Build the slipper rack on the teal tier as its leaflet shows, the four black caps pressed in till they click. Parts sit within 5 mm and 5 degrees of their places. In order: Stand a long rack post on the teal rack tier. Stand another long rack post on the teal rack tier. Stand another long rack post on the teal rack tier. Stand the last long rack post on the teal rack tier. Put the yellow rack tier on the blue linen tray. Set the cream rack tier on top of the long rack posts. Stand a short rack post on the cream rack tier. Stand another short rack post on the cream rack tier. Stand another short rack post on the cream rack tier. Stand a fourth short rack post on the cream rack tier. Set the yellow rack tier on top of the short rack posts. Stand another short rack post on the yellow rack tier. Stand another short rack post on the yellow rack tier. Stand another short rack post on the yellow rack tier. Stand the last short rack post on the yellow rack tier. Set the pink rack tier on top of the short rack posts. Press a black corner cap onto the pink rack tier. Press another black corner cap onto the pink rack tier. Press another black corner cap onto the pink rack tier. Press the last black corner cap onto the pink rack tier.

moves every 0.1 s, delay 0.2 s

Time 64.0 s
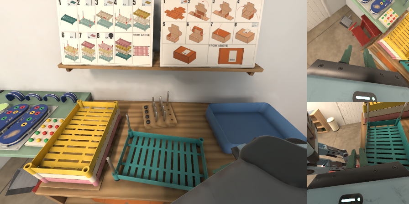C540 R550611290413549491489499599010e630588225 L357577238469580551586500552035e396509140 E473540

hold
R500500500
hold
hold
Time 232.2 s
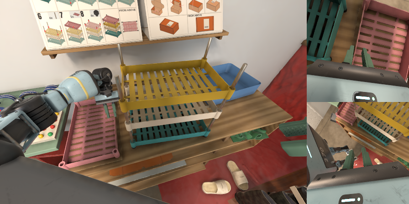C546 R548543273451582530551499586024e631550245 L446636354512587452403500475024e410576310 E515546

L501523500
L500525500
L500523500
L500518500
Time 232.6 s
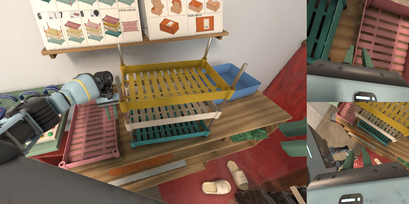C546 R548543273451582530551499586024e631550245 L446642354513587452403500475024e412578310 E515546

L501510500
L500503500
hold
hold
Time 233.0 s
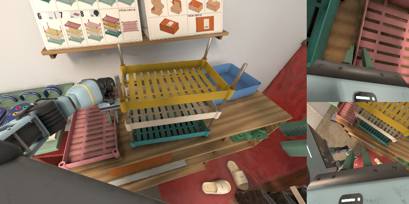C546 R548543273451582530551499586024e631550245 L446649354513587452403500475024e416580310 E515546

hold
L500500500500500500476
hold
hold
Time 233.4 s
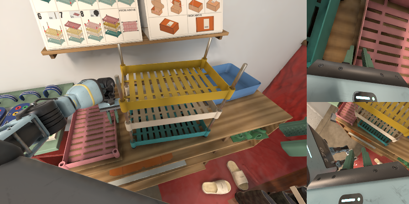C546 R548543273451582530551499586024e631550245 L446649354513587452403500475024e416580310 E515546

hold
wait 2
L500494500
L500488500
L500480501
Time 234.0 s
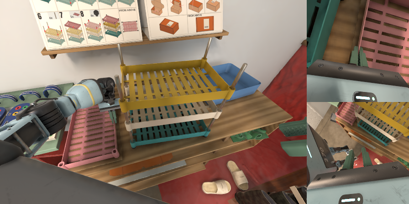C546 R548543273451582530551499586024e631550245 L446649354513587452403500475003e416580310 E515546

L500474500
L499470496499499501500
L498469492499496501500
L497469487499494501500
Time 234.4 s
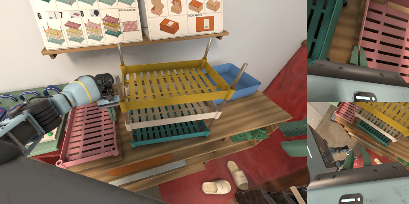C546 R548543272451582530551499586024e631550245 L446642354513587452403501475003e412578310 E515546

L495468482500492500500
L492466476499491500500
L490465471499490500500
L487468469499492501500
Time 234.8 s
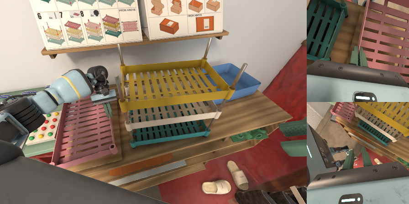C546 R548543273451582530551499586024e631550245 L445629349517587454406501467003e400575306 E515546

L484471469499495501500
L479475468499496500500
L474478467499495500500
L470478466499491500500
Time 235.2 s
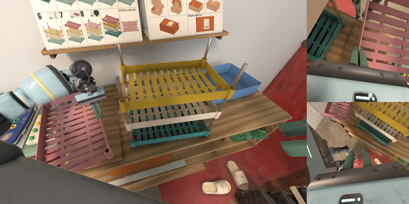C546 R548543273451582530551499586024e631550245 L440615336522587456411500455003e384569297 E515546

L467478465499487501500
L466478465499485501500
L466478465498485501500
L467479466498488501500
